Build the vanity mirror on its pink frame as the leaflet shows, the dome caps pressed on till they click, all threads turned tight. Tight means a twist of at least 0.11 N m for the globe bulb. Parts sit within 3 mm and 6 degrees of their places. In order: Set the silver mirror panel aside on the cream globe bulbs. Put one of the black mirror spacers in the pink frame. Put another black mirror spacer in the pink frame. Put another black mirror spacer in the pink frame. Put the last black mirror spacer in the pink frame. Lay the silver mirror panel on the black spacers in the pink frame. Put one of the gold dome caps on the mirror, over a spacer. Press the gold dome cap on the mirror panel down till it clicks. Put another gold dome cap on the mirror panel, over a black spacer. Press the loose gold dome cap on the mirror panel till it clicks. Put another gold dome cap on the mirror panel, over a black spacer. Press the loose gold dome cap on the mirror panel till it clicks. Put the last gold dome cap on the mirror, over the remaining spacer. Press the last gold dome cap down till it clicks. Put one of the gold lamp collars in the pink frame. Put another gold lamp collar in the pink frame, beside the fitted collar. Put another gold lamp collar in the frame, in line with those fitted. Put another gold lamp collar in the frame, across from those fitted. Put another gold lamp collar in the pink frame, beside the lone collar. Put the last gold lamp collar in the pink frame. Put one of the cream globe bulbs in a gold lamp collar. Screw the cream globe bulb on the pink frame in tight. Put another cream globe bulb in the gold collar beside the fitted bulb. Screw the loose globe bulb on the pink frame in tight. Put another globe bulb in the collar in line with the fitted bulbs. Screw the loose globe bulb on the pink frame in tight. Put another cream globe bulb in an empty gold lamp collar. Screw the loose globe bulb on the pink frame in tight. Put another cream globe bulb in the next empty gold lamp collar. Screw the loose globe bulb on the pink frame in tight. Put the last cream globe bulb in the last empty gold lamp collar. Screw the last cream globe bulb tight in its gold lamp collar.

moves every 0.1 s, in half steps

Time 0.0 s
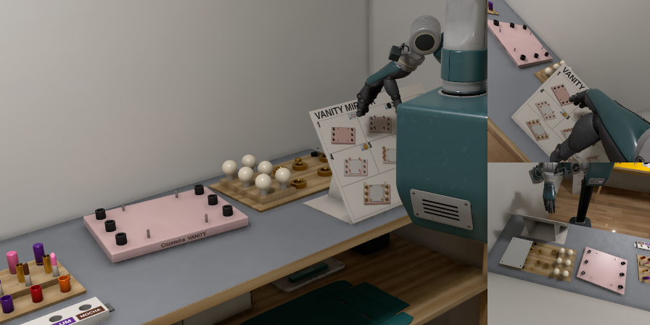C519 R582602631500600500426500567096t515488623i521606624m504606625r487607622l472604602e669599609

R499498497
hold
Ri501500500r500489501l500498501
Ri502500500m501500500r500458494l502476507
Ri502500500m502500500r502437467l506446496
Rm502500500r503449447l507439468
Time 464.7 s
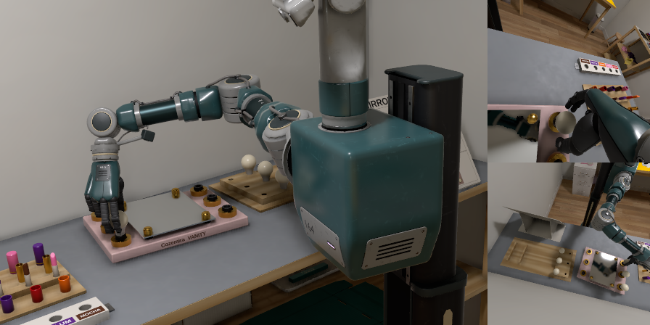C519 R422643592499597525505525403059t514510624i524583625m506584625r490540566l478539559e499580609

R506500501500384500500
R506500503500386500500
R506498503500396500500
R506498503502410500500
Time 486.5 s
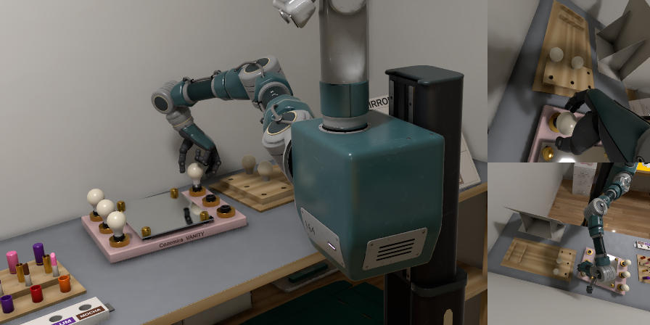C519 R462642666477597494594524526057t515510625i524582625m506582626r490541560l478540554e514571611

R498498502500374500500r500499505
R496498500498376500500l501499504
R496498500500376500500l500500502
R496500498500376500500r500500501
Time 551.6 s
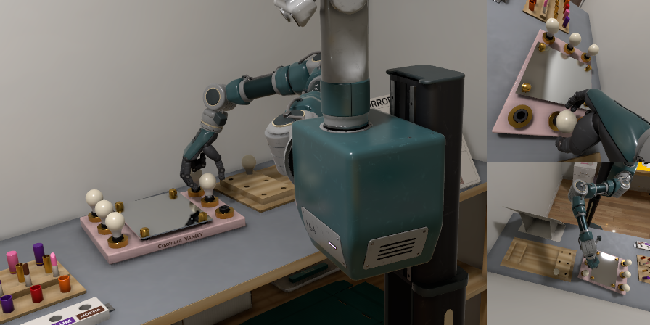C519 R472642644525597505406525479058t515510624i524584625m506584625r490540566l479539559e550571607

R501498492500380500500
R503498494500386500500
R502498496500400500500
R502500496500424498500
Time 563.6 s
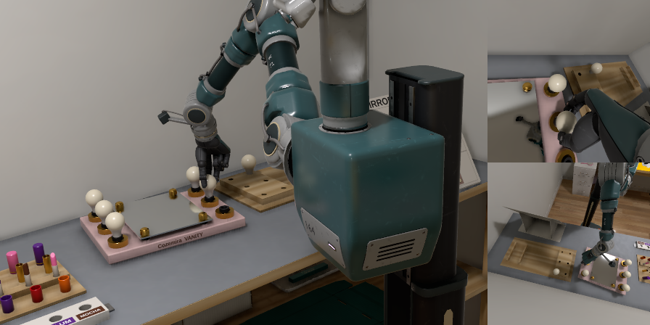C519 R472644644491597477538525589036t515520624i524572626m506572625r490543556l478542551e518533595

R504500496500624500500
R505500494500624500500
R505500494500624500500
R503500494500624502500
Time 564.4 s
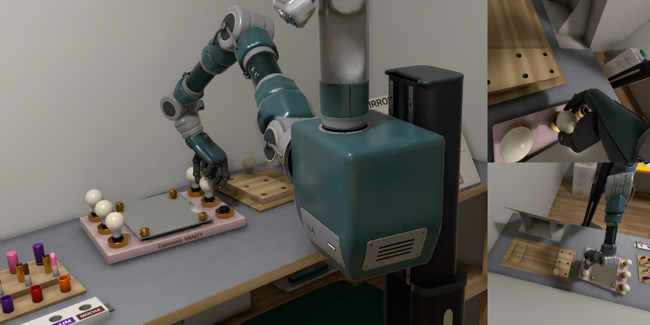C519 R472644644479597510590524463036t515521624i524572625m506572625r490543556l478542551e504542598

Rt504519496m500490497
Rt503514498i499493499m500493498
R500498498t503513498
hold
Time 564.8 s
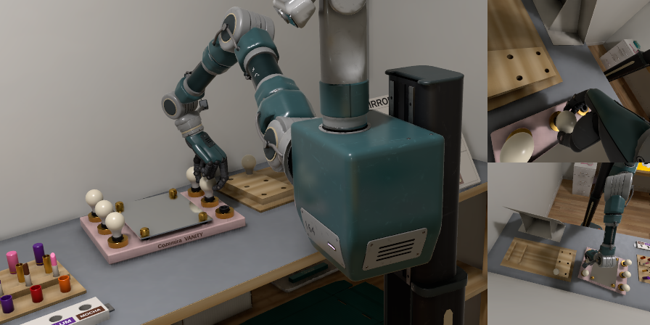C519 R472644644478597511588524459037t516521624i524572626m506572625r490543556l478542551e504542599

Rt501508499i499496499m500496499
Rt500501500i500499500m500499500
R500498498500498500500t500499500i500501500m500501500
Rt500499500i500501500m500501500
R500500498500490500500t500498500i500502500m500502500
R502500500500478500500t500497500i500502500m500502500
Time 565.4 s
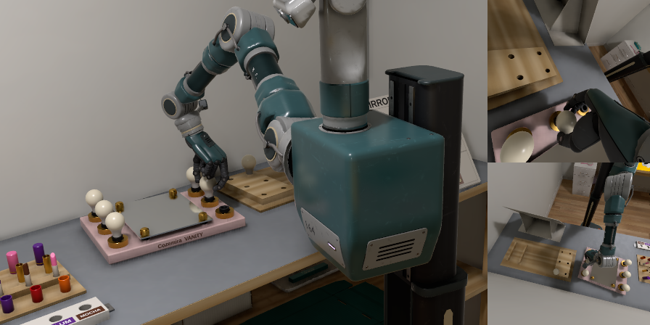C519 R472644644478597510588524460040t516519624i524574626m506574626r490543556l478542551e504542599

R502498500500454500500t500492500i500508500m500508500r500499502l500499501
R502498500502420500500t500492500i500508500m500508500r500498506l501498505
R502498502502394500500r500499504l500499504e511478491
R502500502500384500500r501497504l500499503
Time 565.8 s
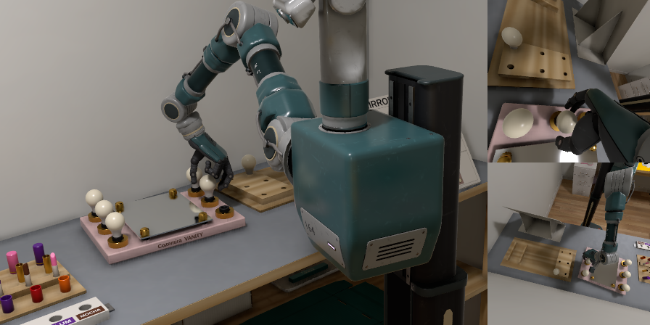C519 R472644644476597498597525509057t515511624i524582626m506582626r490541560l478540555e507539597

R500498504500384498500i499501500r500498504l501498503
R498500502500384500500l501499503
R498498502502386500500r500500502
R498498500502386500500r500501502l500500502
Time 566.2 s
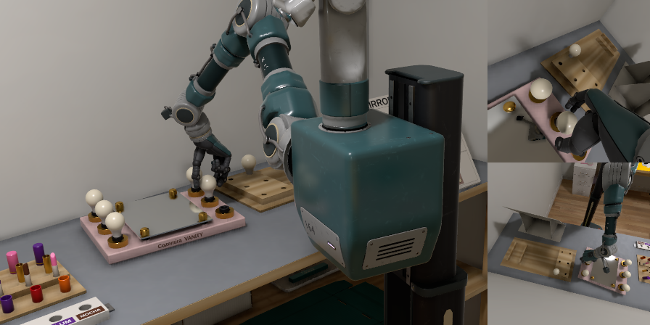C519 R472644644485597480560525576058t515510624i523583626m506583626r490539564l479539558e514534596

R496498500500384500500
R496500498500384500500l500500501
R496498498500388500500
R498498496502392500500
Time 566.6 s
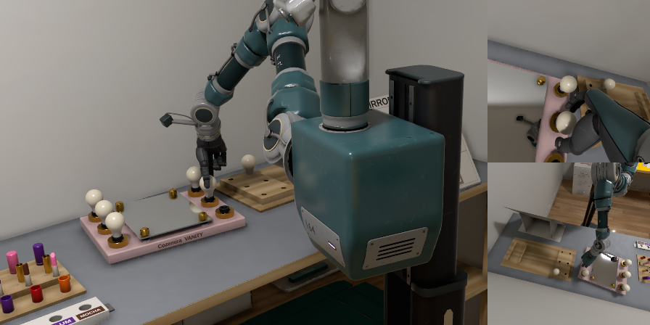C519 R472644644504597475486526596058t515510624i523583626m506583626r490540566l478539559e527536598

R498498498502396500500
R498500496500398500500
R497500494500400500500
R497500494500398500500
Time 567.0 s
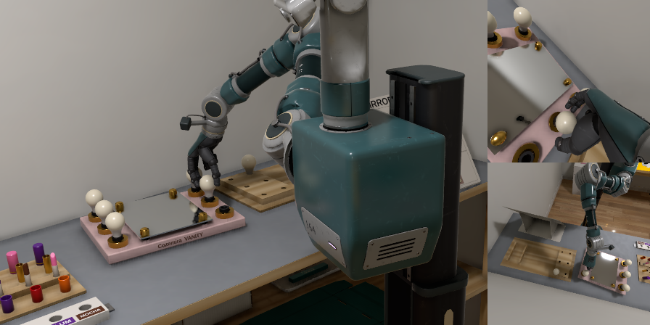C519 R471644644519597483427525563058t515510624i523583626m506583626r490540566l478539559e544549602

R499500494502394500500
R499500492500390500500
R499500492500386500500
R499498492500384500500
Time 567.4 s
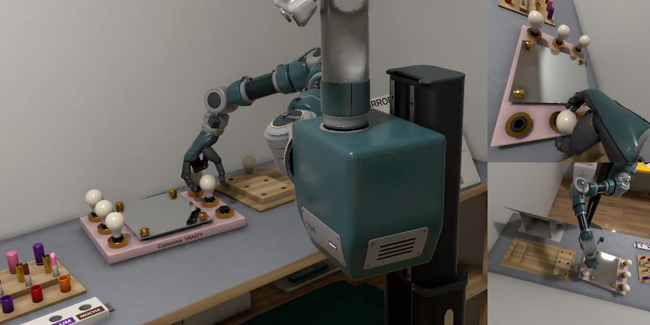C519 R472644644525597500403525496058t515510624i523583626m506583626r490540566l478539559e550568607

R499498494502382500500
R501498494502392500500
R501498494502408500500
R502498496500438500500
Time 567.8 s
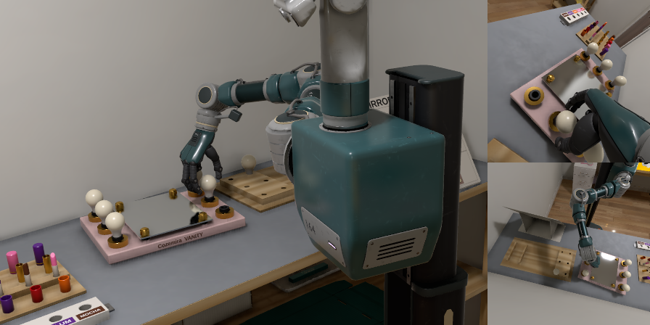C519 R471643644518597518431525432058t515510624i523583626m506583626r490540566l478539559e544577610

R500498496500470498500
hold
R500500498
hold
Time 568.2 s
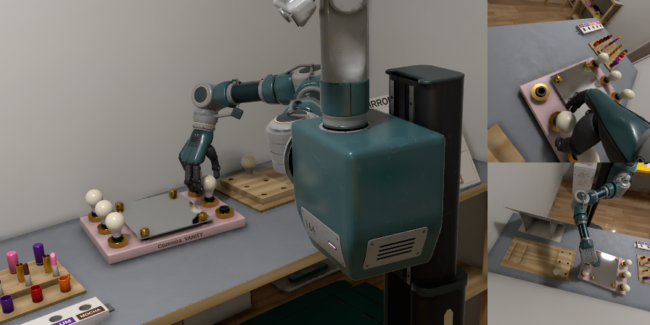C519 R471643644516597520441525423058t515510624i523583626m506583626r490540566l478539559e542577610

Rt500504500i500497500m500496500
Rt500505500i500496500m500495500
Ri500496500m500495500
Rt499504500i500495500m500494500
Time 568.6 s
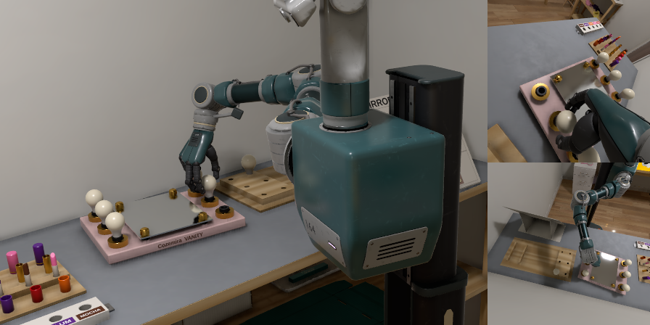C519 R471644644516597520441525423050t516514624i523580626m506579626r490540566l478539559e542577610

Rt499504500i500495500m500494500
Rt500504500i500494500m500494500
Rt500504500i500494500m500499500
Rt500504500i500494500
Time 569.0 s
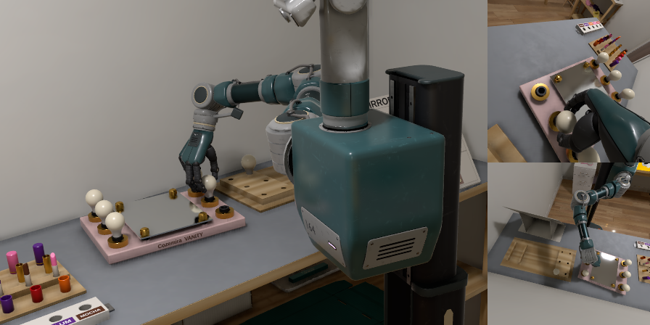C519 R471644644516597520441525423041t515518624i523574626m506574626r490540566l478539559e541577610

Rt500504500i500499499m500500499
Rt500505499i500496499m500495499
Rt501514497i499491498m500490497r500501498l501501498
Rt502522494i499486497m500487496r500500497
R500498498500506500500t502523494i499486497m500487496l501501497
R500498498500524500500t502523494i499485497m500487496r500500497
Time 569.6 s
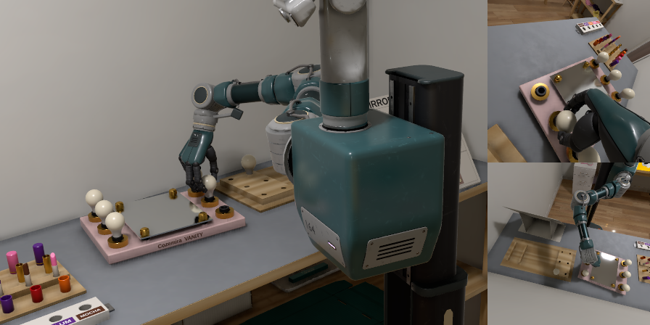C519 R471644644516597520441526423036t515521624i524572625m506573625r490540563l479540557e542577610

R498498498500550500500t501515497i498489498m500490498r500500497l500500498
R498498500500580500500l500500498e527478491
R498498502502602500500t502516497i498490498r500500497l500500498
R500498502502612500500t502518496i499489498m499490497l500501498
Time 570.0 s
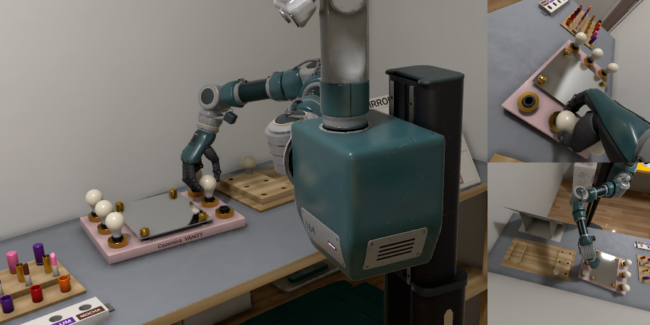C519 R471644644523597512415525453037t515520624i524572626m507572626r490540560l479540555e547573608

R500498502500614500500t503520495i499488497m499489496r500501497l500501498
R502498502500612502500t503523494i498487497m499488496l500501498
R502498502502608500500t503524494i498486497r500501498l500501498
R502496502502604500500r500501499
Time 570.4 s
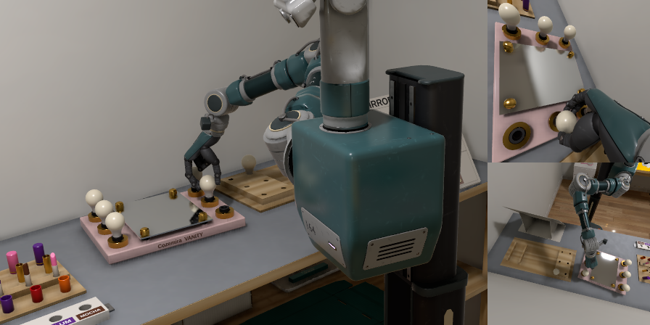C519 R471644644523597491410525535036t515521624i524572626m506572625r490541557l478541552e549559605

R502498502500602500500t503521495i498487497m500489497e434406479
R502498500500602500500t502519496i498489497m500491497r499501499
R502498500500602500500t502517497i498490498m500492498r499501499
R502498498500602500500
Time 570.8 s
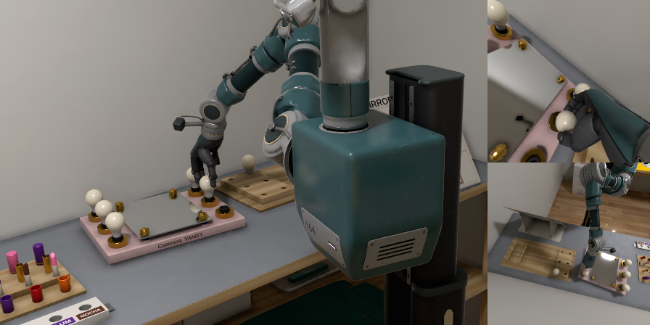C519 R472644644512597478454526585036t515520624i524572626m506571625r490542556l478542551e534540599

R502498498500608500500i499490498
R504498498500614500500
R504498498502616500500t502520495i499489497m500491497r500501500
R504498496502616500500t503522494i498488497m500490496
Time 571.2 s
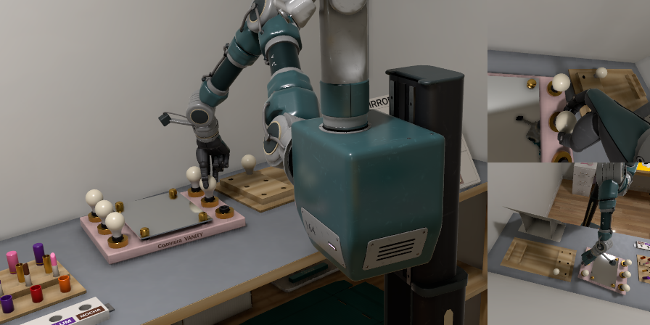C519 R472644644494597476527525593036t514520624i524571626m506571626r490543556l478542551e518534596

R502498496500618500500t504525493i498487497m500489496
R502498496500618502500
R502498496500616502500
R503498494500616500500
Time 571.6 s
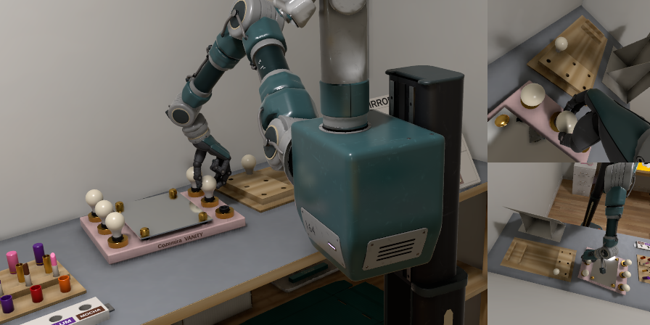C519 R472644644478597489586524545036t513521624i524571626m506572625r490543556l478542551e509536596

R501496494498616500500
R501496494498610502500
R501496494498596502500t509523494m500487496
R500496496500574502500
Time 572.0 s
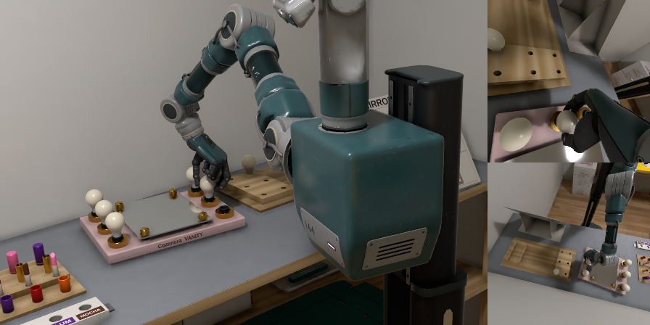C519 R472645644477597505596524483034t507522623i524571626m506572626r490543556l478542551e504541598

R500496498500542500500t516522495i497486497
hold
Rt520522495i497485496
Rt521522495
Rt517519496i497487496m499489496
Rt508508500i498495499m500495499
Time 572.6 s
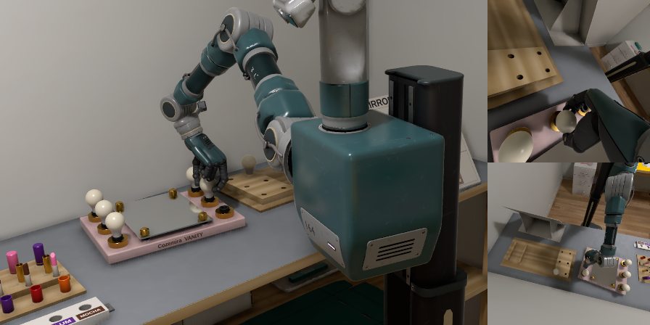C519 R472645644479597511589524460033t505523623i525571626m506571625r490543556l478542551e504543599

R502494502t499500500i499500500m500501500
Rt500499500i500501500
Rt500499500i500502500m500501500
Rt501498500i500502500m500501500
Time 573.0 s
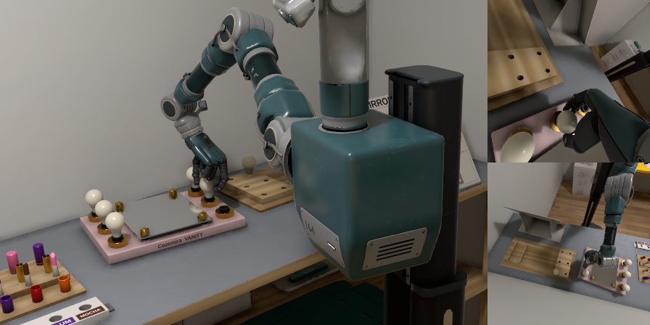C519 R472644644479597511588524459038t504521623i525573626m506574626r490543556l478542551e504543599

Rt501496500i500505500m500504500
Rt506490501i499510500m500510499r500500503l500500503
Rt508489501i499510499m500511499r500498506l500499504
Rt508492501m500506499r500499504l501497504
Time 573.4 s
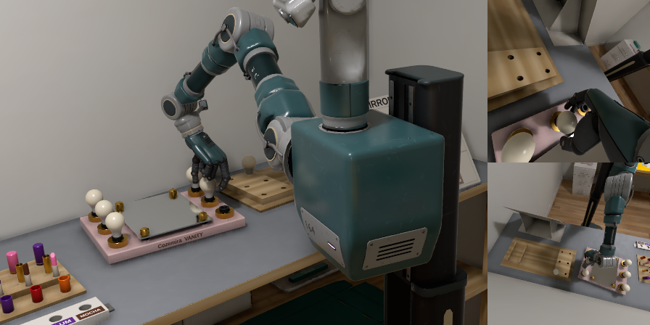C519 R472644644479597511588524459055t509512624i525582626m506583625r490542559l478541553e504543599

Rr500498505l501498504
Rt503499500r500499504l500500503
Ri499500500r500498503l500500503
Rr500500502
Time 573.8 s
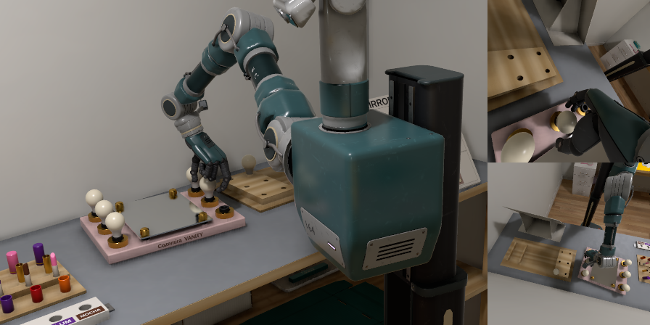C519 R472644644479597511588524459061t515509624i524585625m506585625r490540565l478540558e504543599

Rr500500502
R500486498l501500501e494498497
R502472498e497490494
R502448500500498500500
